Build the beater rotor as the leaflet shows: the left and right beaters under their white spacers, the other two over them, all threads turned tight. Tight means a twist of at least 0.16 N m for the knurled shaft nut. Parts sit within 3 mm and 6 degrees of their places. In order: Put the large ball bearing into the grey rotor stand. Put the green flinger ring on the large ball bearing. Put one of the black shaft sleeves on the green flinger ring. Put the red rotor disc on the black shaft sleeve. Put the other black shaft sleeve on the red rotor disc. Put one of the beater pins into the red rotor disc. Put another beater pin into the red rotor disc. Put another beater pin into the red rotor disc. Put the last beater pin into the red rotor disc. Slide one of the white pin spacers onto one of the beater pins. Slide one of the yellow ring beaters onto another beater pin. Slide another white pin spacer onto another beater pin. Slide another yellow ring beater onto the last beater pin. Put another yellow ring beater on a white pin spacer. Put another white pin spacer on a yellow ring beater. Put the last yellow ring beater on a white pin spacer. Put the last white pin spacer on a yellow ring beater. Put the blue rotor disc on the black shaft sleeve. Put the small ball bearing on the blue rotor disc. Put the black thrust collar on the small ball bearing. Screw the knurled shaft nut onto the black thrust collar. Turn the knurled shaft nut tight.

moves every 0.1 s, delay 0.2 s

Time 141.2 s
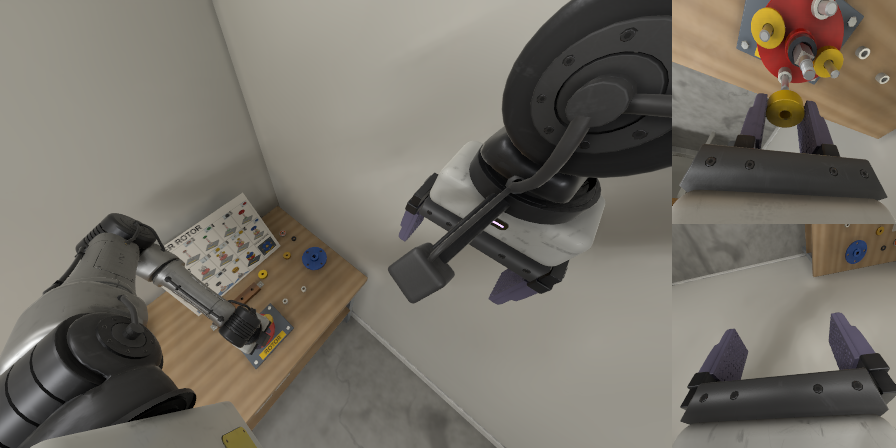C557 R530557276500600500426500567094e579506210 L440698275500600500545500589037e379611311

L499508501
L499516500
L499518499
L500516499
L500516500
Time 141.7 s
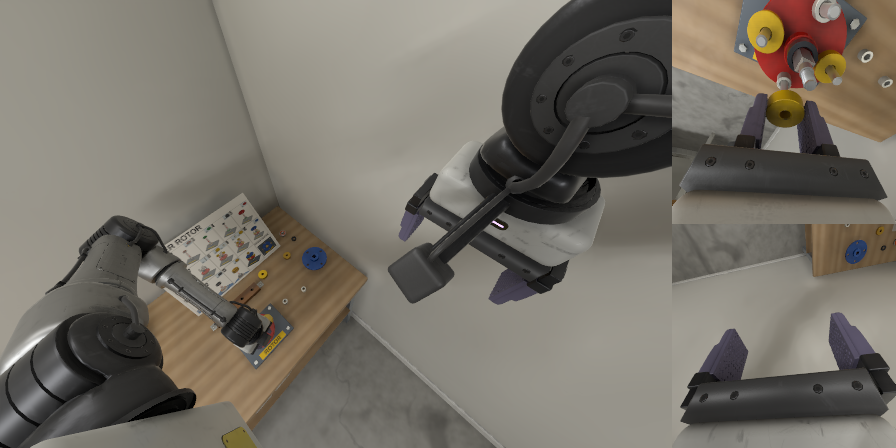C557 R530557276500600500426500567094e579507210 L440704275500600500545500589037e380614310

L500517500
L500518500
L500516501
L500509500
L501503500
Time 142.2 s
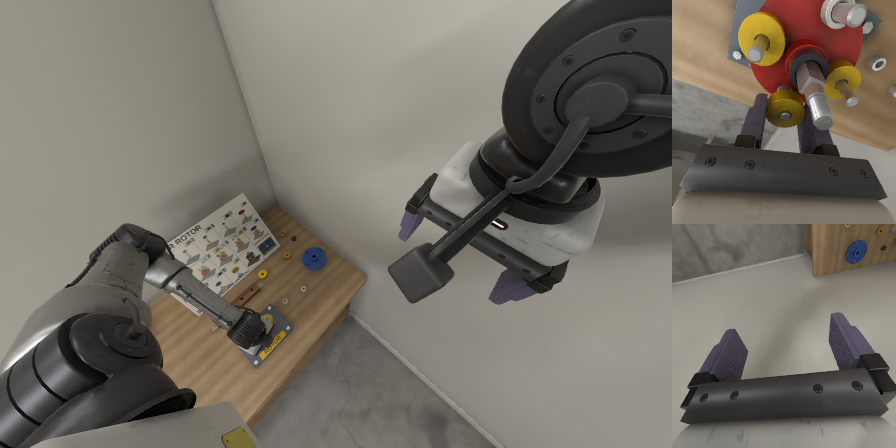C557 R530557276500600500426500567094e579506210 L440712275500600500545500589037e382618308

L500500500
hold
L500500500500500500512
hold
hold
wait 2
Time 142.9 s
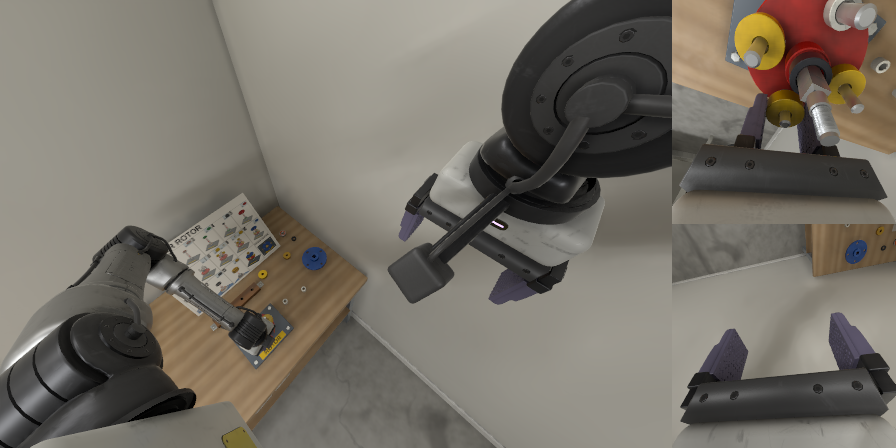C557 R530557276500600500426500567094e579507210 L440713275500600500545500589037e383619308

hold
L500499500
L500492500
L501483502500499500500
L506474512500495500500
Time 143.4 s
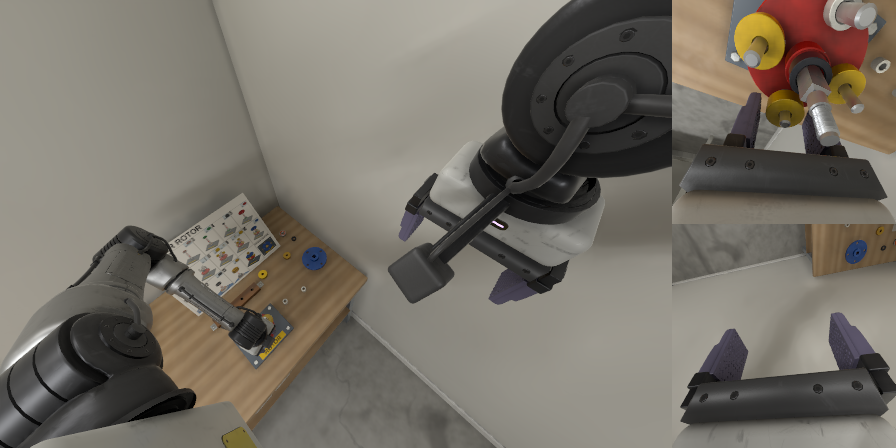C557 R530557276500600500426500567094e579507210 L440713275500600500545500589049e382618308

L512473522500492500500
L518485534500490500500
L522502541500489500500
L524514545500488500500
L524520544500488500500e519509508
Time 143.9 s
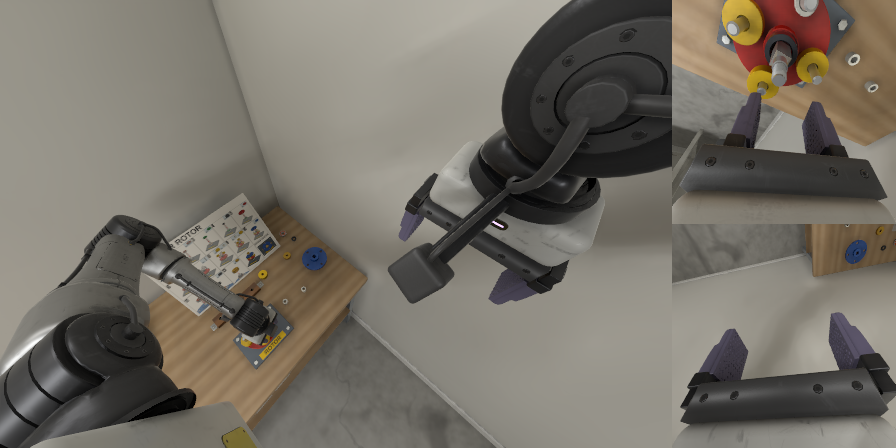C557 R530557276500600500426500567094e579507210 L445703285500600500534500594049e383613313

L523523542500488500500e522512507
L522525541501489500500
L521527540501489500500
L521528539500489500500
L520529538500488500500
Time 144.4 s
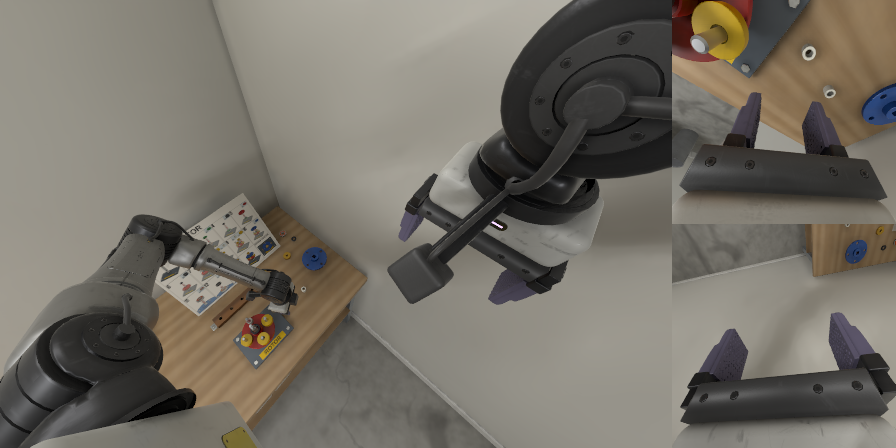C557 R530557276500600500426500567094e579507210 L457715307500600500514500599049e394620315

L519529535500489499500
L513525525501492500500
L508519515501495500500
L504510507
L501503503500499500500
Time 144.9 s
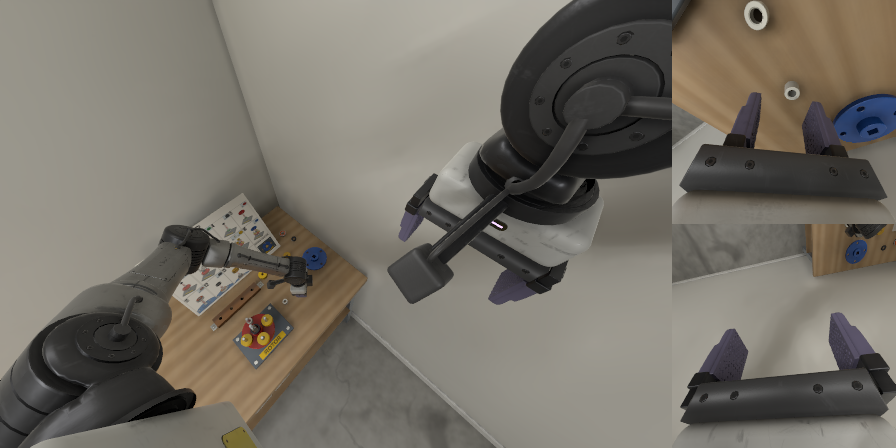C557 R530557276500600500426500567094e579507210 L466729324500600500496500600049e406629314

hold
hold
L500508499500500500485
L500517500
L501521499
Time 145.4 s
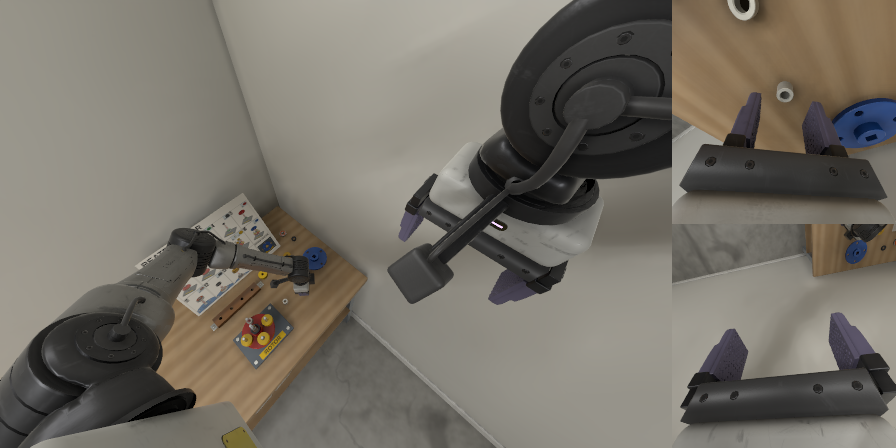C557 R530557276500600500426500567094e579507210 L467730325500600500495500600049e407630314

L501519500
L500512500
hold
hold
hold
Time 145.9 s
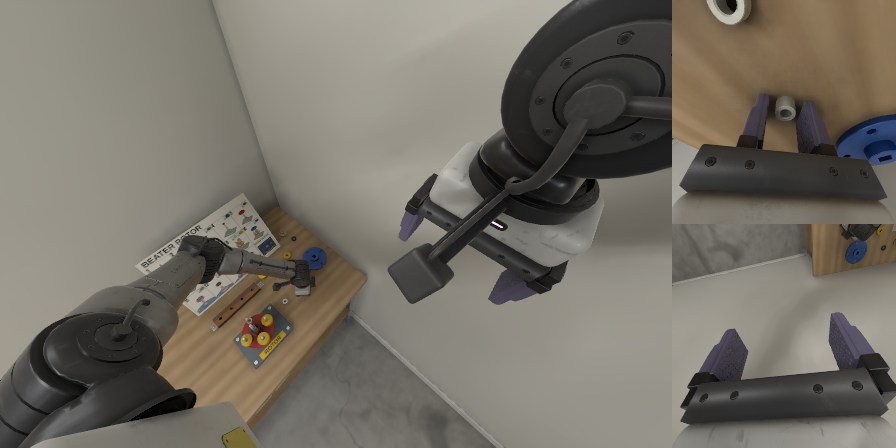C557 R530557276500600500426500567094e579507210 L467739325500600500495500600034e412634311

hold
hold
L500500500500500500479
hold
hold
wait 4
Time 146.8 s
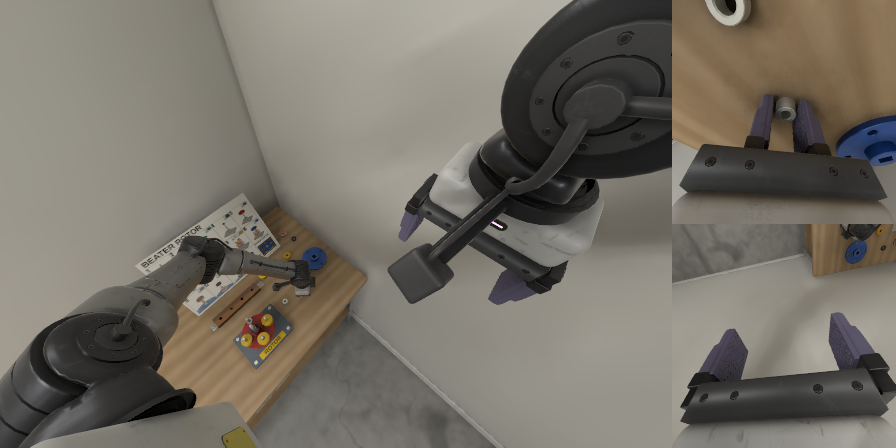C557 R530557276500600500426500567094e579507210 L467739325500600500495500600020e412634311

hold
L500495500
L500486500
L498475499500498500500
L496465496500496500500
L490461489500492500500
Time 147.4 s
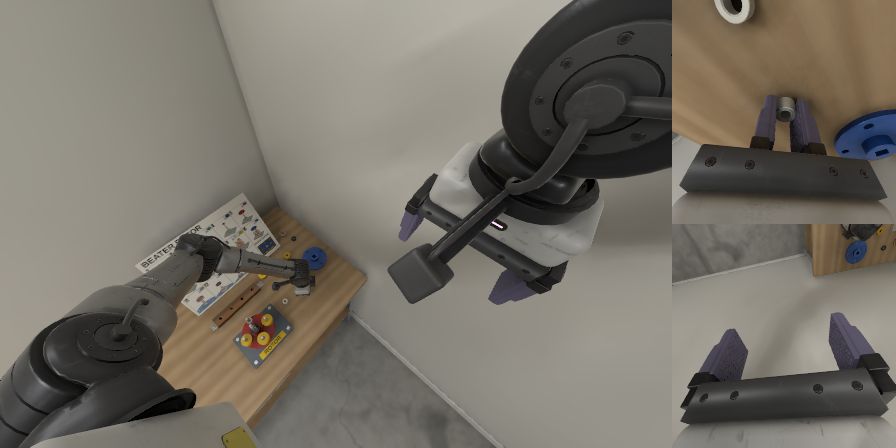C557 R530557276500600500426500567094e579507210 L467735325500600500494500600019e410633312

L482461479500488500500e467475505
L476463470500486500500
L472466466500485500500
L471469464499485500500
L470472463499484500500
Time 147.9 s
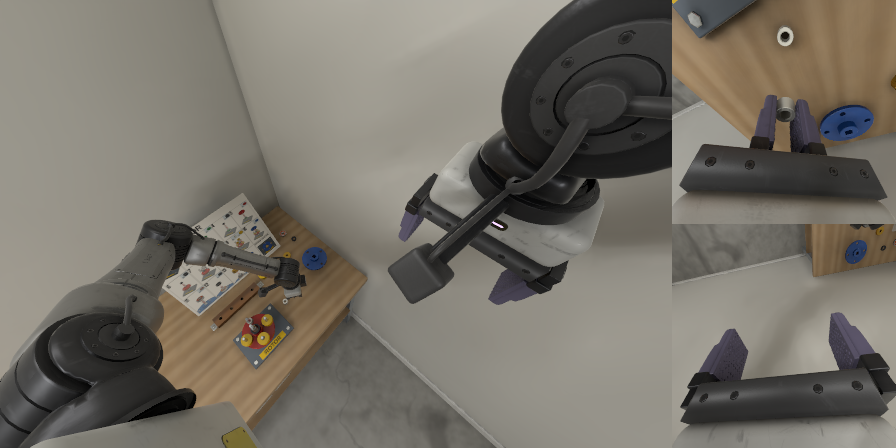C557 R530557276500600500426500567094e579507210 L458714314500600501474499597019e392619315

L469475463500485500500
L469477462500485500500
L473484466499487500500
L480492475499490500500
L489499486500494500500
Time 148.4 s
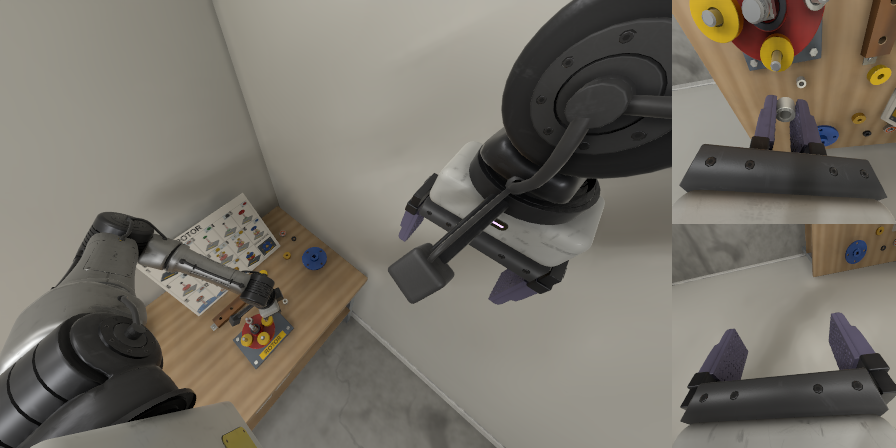C557 R530557276500600500426500567094e579507210 L442701295500600500450500586019e377608311

L495500494
hold
L500500500
hold
hold
L501507500
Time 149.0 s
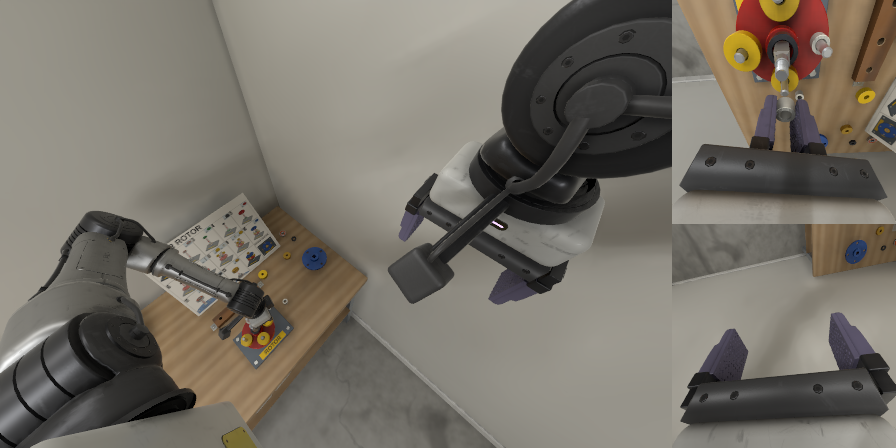C557 R530557276500600500426500567094e579507210 L439701292500600500445500584019e375607310

L501513500
L500514499
L499512500
L500515500
L501518500
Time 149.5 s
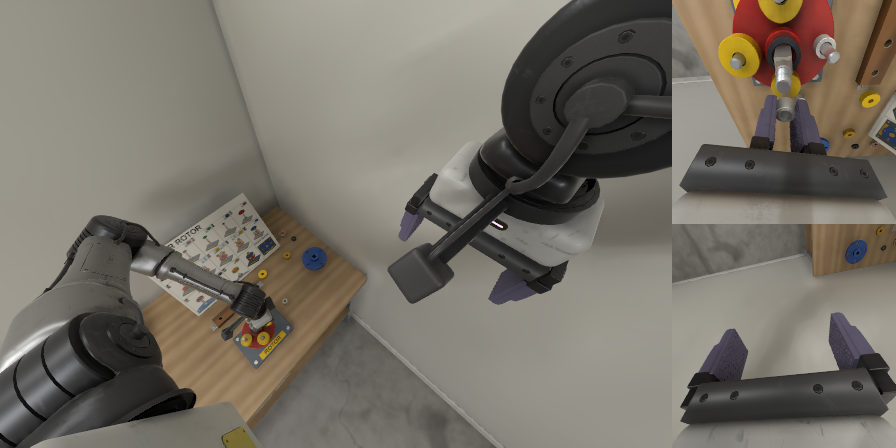C557 R530557276500600500426500567094e579507210 L439705292500600500445500584019e376610309

L500518500
L499515500
hold
L500503500
hold
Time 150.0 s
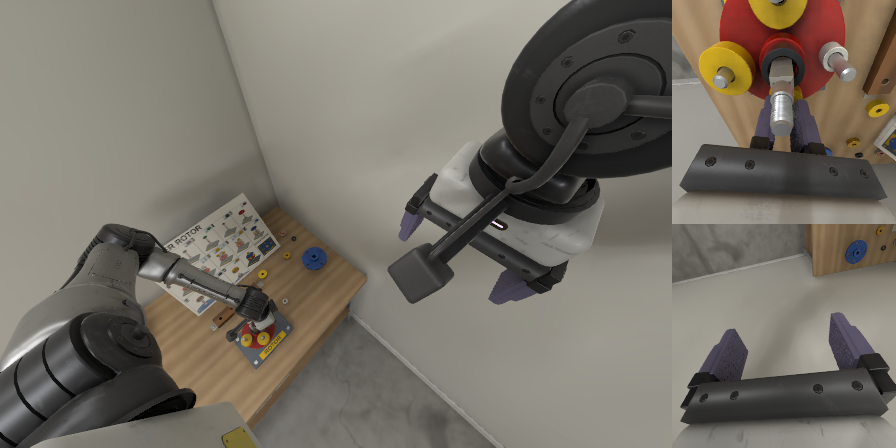C557 R530557276500600500426500567094e579507210 L440713292500600500445500584019e378615307

hold
L500501500500500500533
hold
hold
hold
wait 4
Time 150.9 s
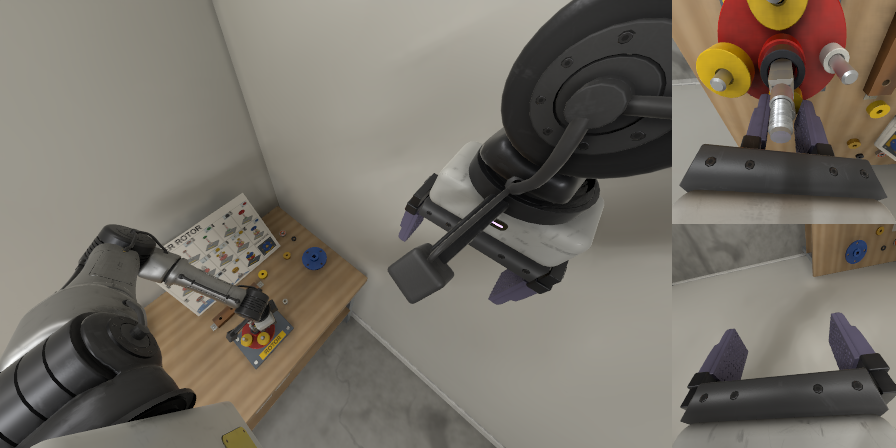C557 R530557276500600500426500567094e579507210 L440714292500600500445500584039e378615307

L500498500
L500491500
L500483502
L503477513500498500500
L505478526500496500500
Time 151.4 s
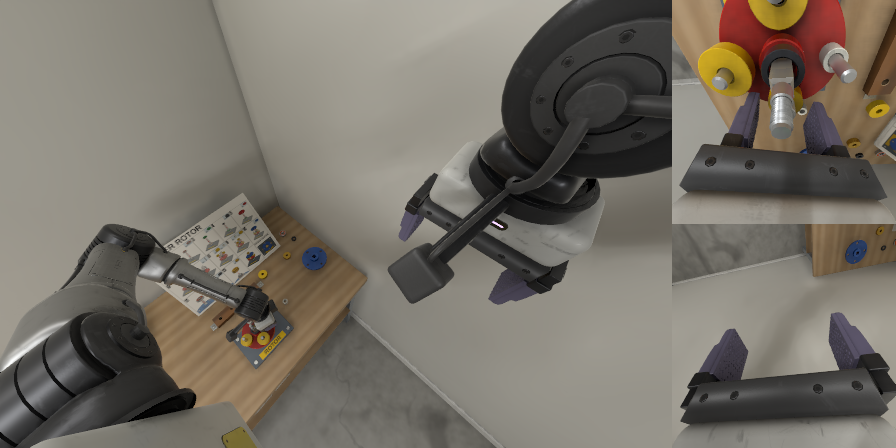C557 R530557276500600500426500567094e579506210 L440711292500600500445500584052e378613308

L504491539500494500500
L501507545500494500500
L496518548500494500500e508499508
L492522547500494500500
L487524545500494500500
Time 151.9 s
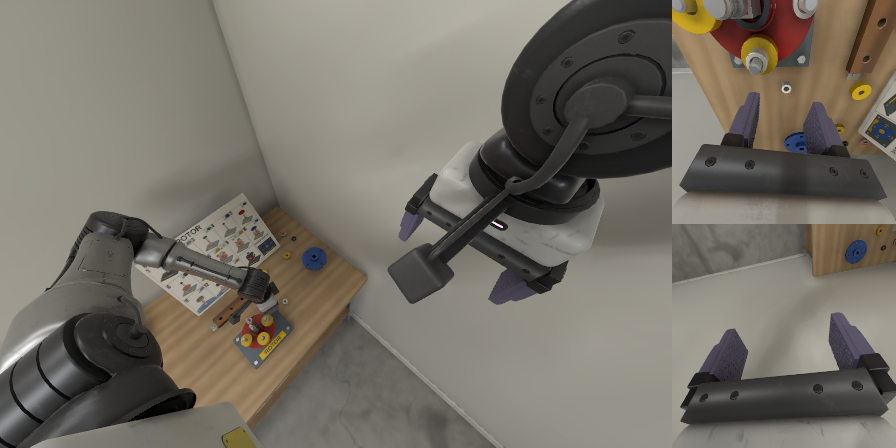C557 R530557276500600500426500567094e579507210 L441708308500600500439500579052e379608312

L484525542500495500500
L479525540500495500500
L475525539501494500500
L472524535501494500500
L472523530500495500500
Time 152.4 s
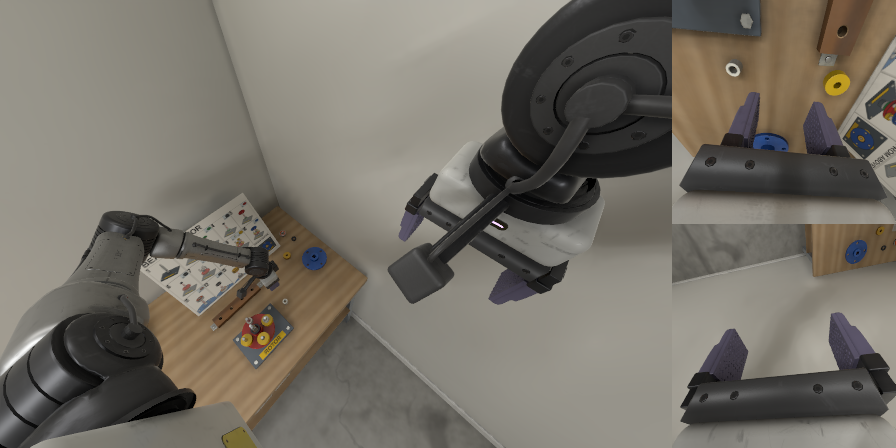C557 R530557276500600500426500567094e579507210 L433720331500600499431500572052e383612313

L477519522500496500500
L485514513501497500500
L492507505
hold
L500500500
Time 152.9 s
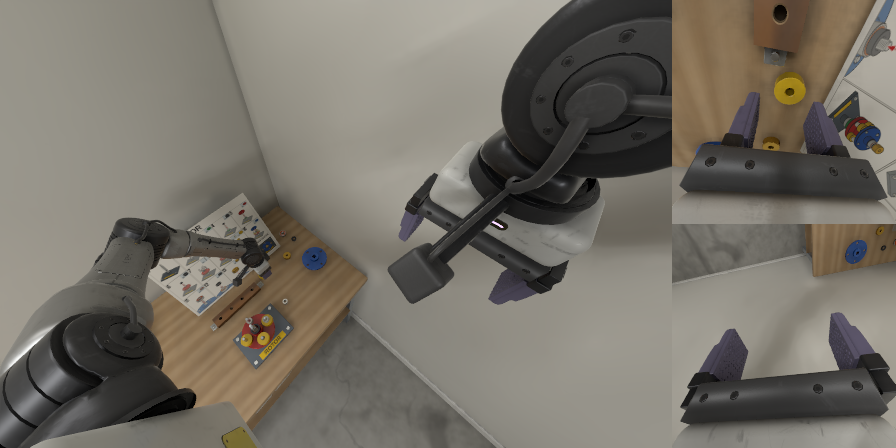C557 R530557276500600500426500567094e579507210 L422729342500600500426500567052e386616312

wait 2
L500500500
L500505500
L500513501
L501519500
L501520500
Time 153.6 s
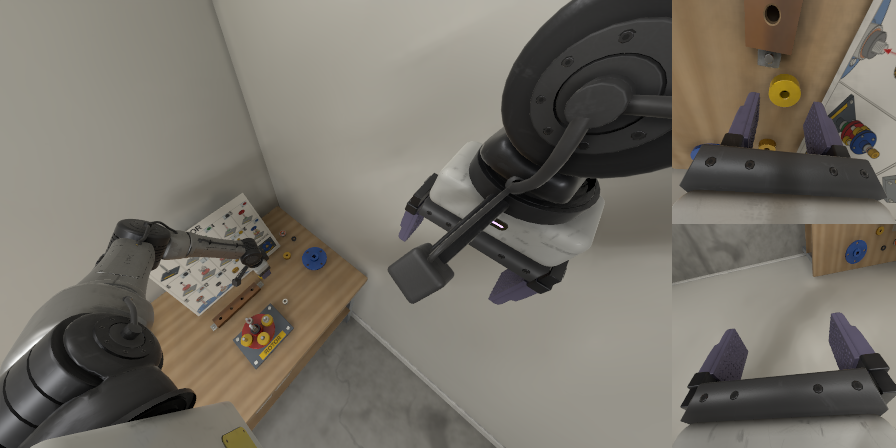C557 R530557276500600500426500567094e579507210 L421731343500600500426500567052e386617312

L500516500
hold
hold
hold
L500500500
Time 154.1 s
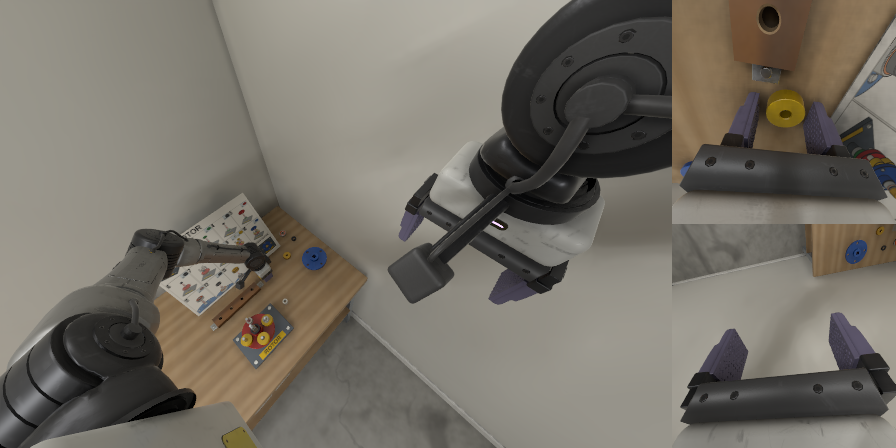C557 R530557276500600500426500567094e579506210 L421739342500600500426500567052e391624310

L500500500499500500479
hold
L500500500500500500500
hold
hold
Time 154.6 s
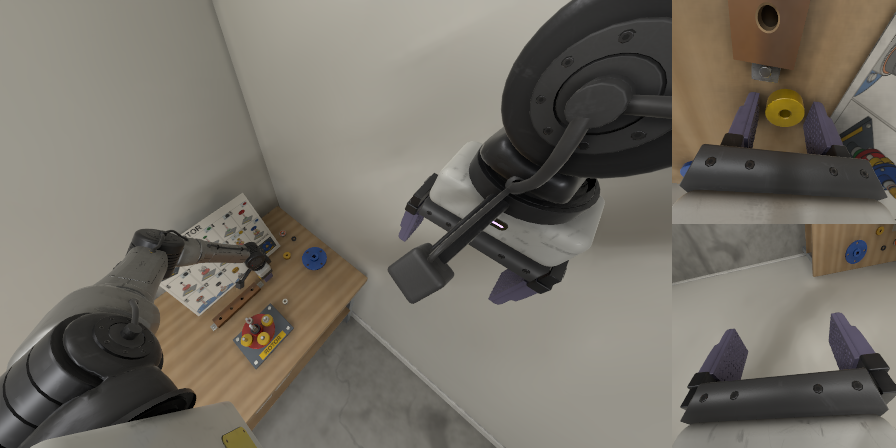C557 R530557276500600500426500567094e579507210 L421739343500600500426500567050e391624310

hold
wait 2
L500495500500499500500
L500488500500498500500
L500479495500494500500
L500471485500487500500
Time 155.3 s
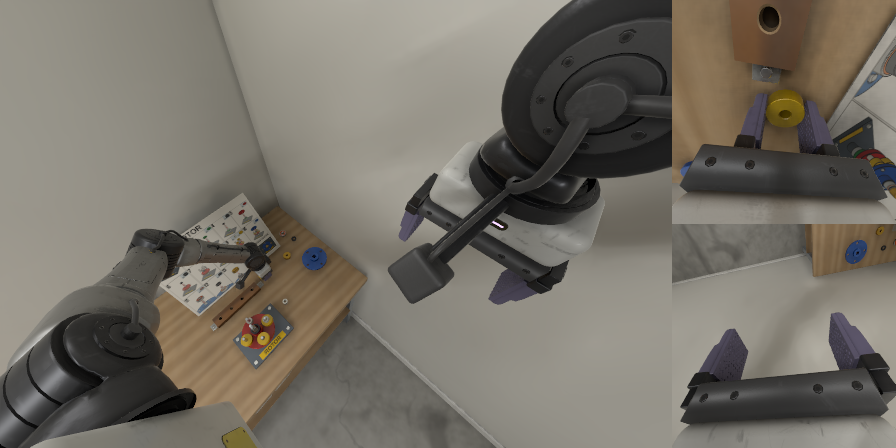C557 R530557276500600500426500567094e579507210 L421738342500600500425500566037e389622311

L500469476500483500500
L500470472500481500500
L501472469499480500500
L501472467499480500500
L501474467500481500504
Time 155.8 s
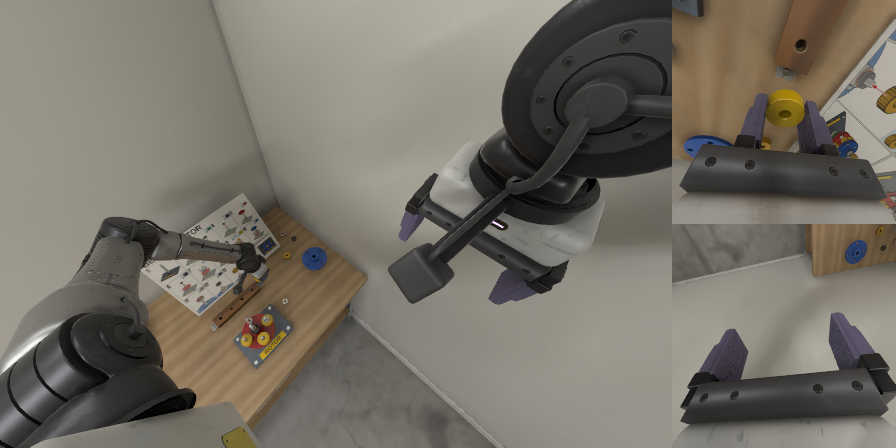C557 R530557276500600500426500567094e579507210 L422723333500600501411500545037e378609311

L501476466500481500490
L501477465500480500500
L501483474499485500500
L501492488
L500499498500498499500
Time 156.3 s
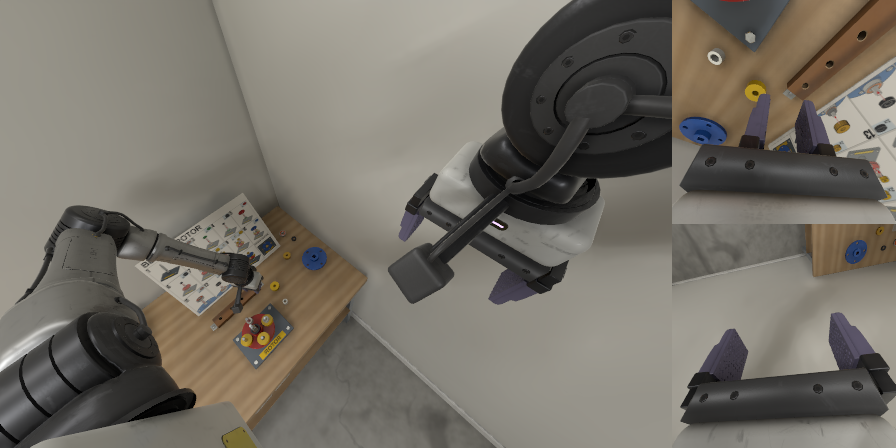C557 R530557276500600500426500567094e579507210 L422710315500600500401500513032e371600309

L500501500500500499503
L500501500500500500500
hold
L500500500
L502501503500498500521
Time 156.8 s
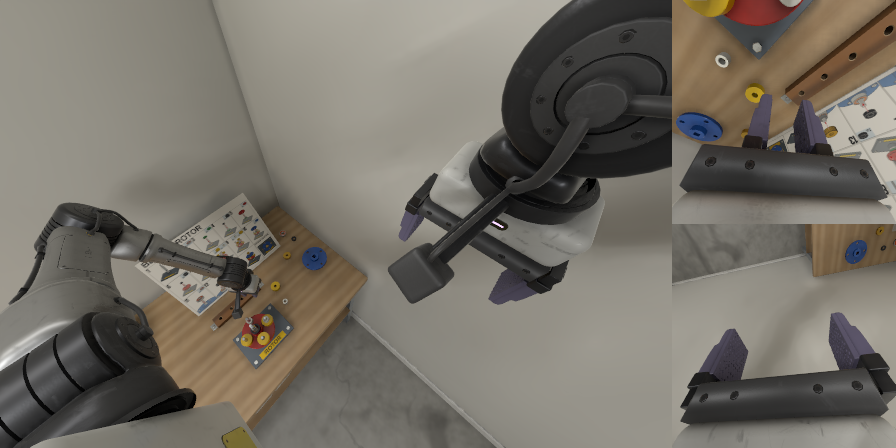C557 R530557276500600500426500567094e579507210 L422709314500600500400500509031e371599309

L507505510500495500500
L515511518500491500500
L522519527500485500500
L525528531500481500500
L524536529500480500500
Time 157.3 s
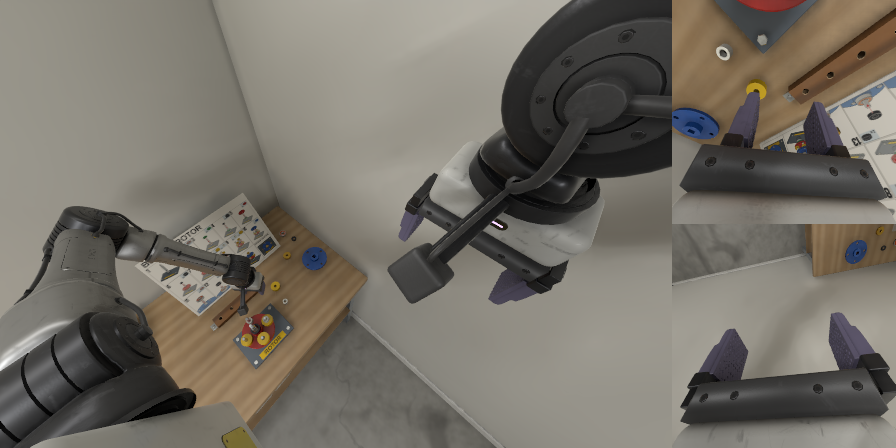C557 R530557276500600500426500567094e579506210 L426712319500600500400500500052e374606309

L518536522500482500500
L510531512500486500500
L503521505501492500500
L500510501501497500500
hold
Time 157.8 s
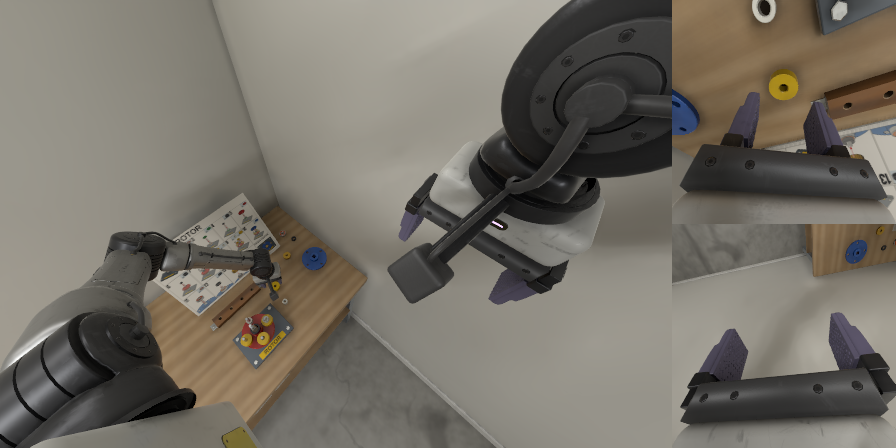C557 R530557276500600500426500567094e579506210 L435729330500600499405500470052e385623306

hold
hold
hold
L500508500
L500517500500499500500
L501521499
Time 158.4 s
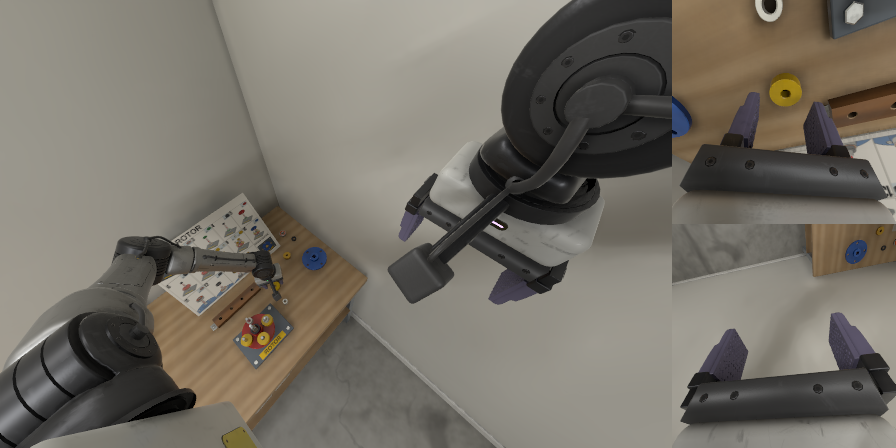C557 R530557276500600500426500567094e579507210 L435730330500600500405500469052e385624306

L500519500
L499512500
hold
L500500500
hold
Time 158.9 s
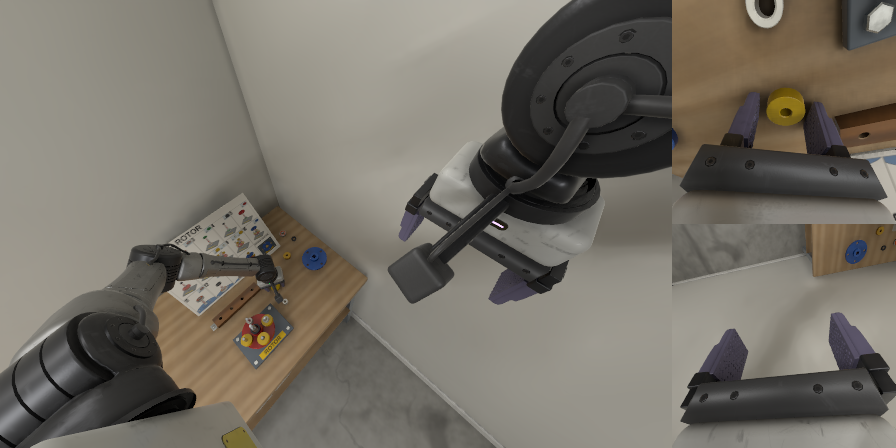C557 R530557276500600500426500567094e579507210 L435739330500600500405500468052e390630303

hold
hold
hold
L501500501
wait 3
L500500499500500500479
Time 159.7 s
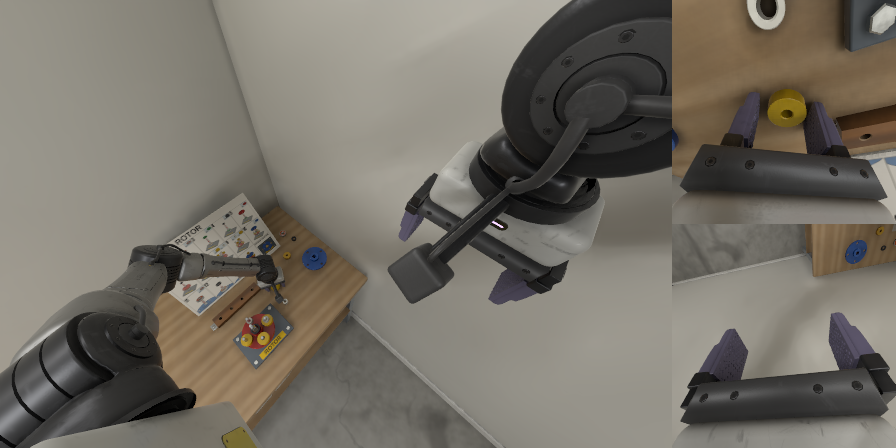C557 R530557276500600500426500567094e579507210 L435739330500600500405500468052e390630303

hold
hold
hold
hold
hold
L500498500
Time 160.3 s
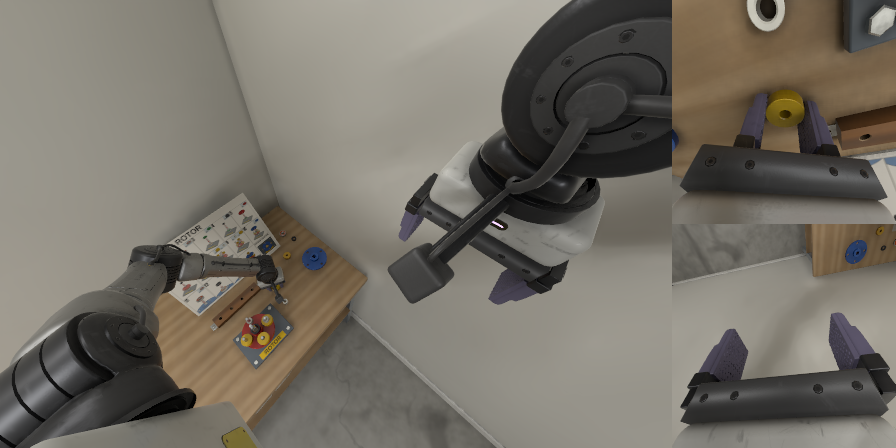C557 R530557276500600500426500567094e579507210 L435739330500600500405500468037e390630303

L500492500
L499483499500499500500
L496472491500497500500
L493464481500495500500e475471506
L490461472500494500500
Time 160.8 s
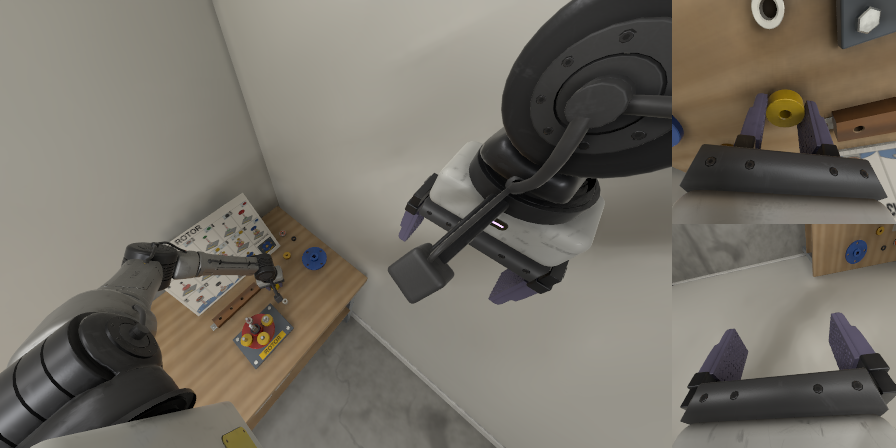C557 R530557276500600500426500567094e579507210 L435732329500600500406500466037e385625304

L489461469500493500500
L489463465499493500500
L489465464499493500500
L488466463500494500500
L488468462500494500500
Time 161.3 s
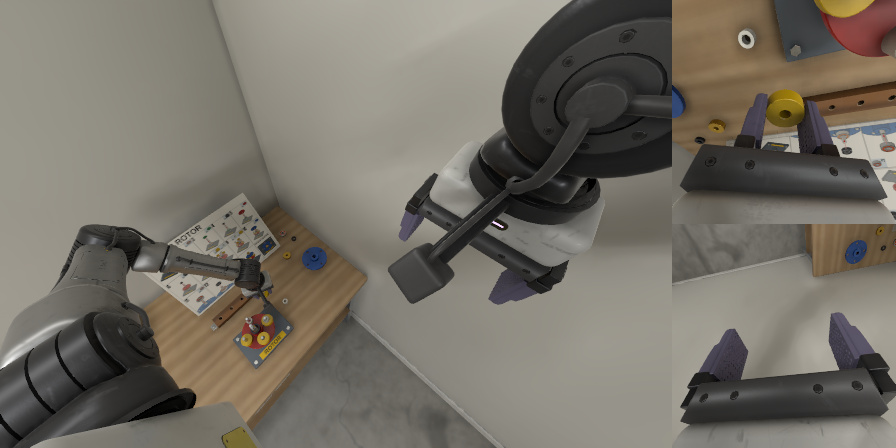C557 R530557276500600500426500567094e579507210 L430714314500600500410500457037e374612305

L487470462499493500500
L488474464499493500500
L490483471500495500500
L493493480500497500500
L497498490
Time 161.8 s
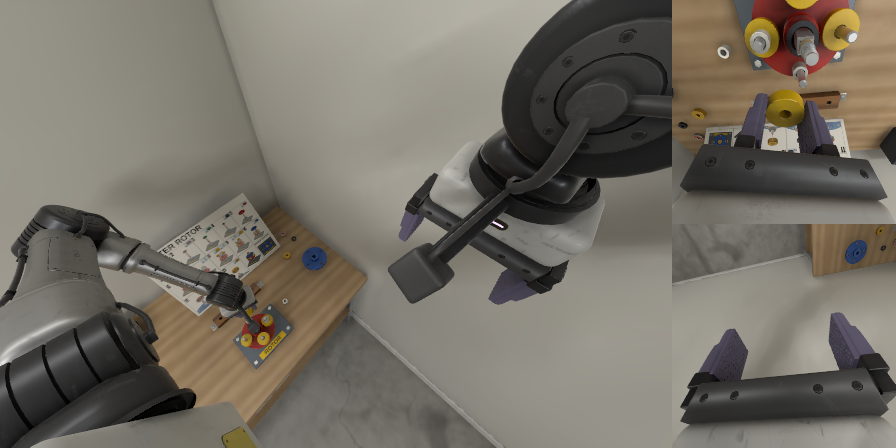C557 R530557276500600500426500567094e579507210 L423699294500600500416500446037e366595306

hold
L500500500
hold
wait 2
L500508499
L499516499
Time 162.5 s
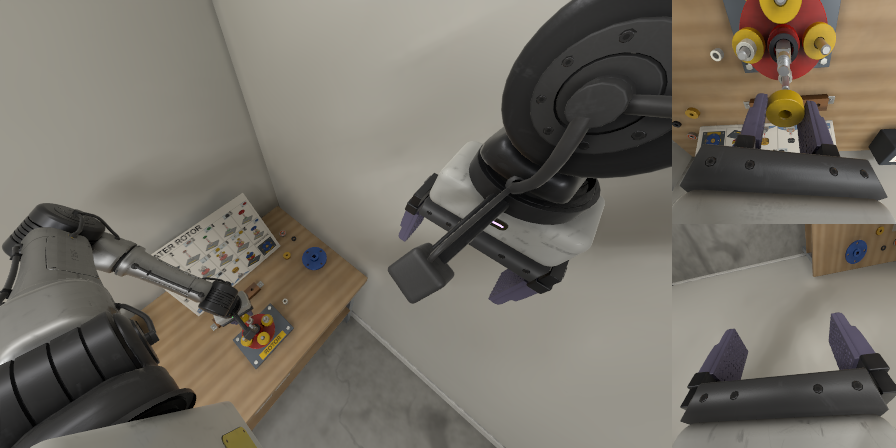C557 R530557276500600500426500567094e579507210 L422698292500600500416500445037e366595305

L500519499
L500516500
L500516500
L500518500
L500518501
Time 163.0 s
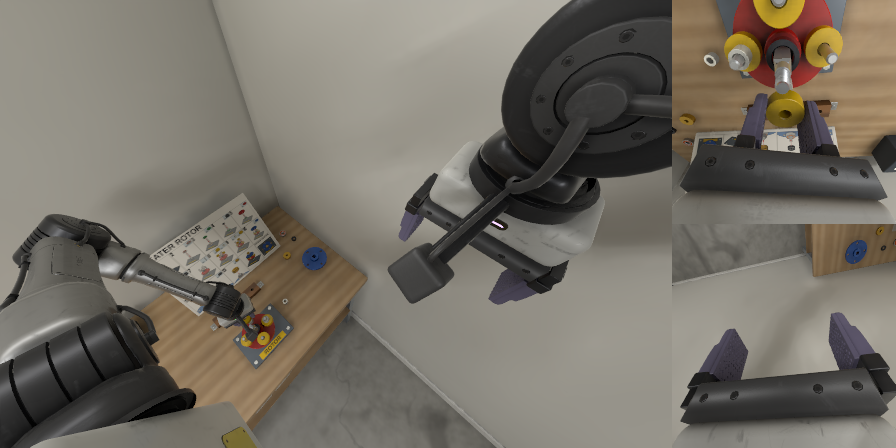C557 R530557276500600500426500567094e579506210 L422706291500600500416500445037e366602302

L500515500
L500509500
hold
hold
hold
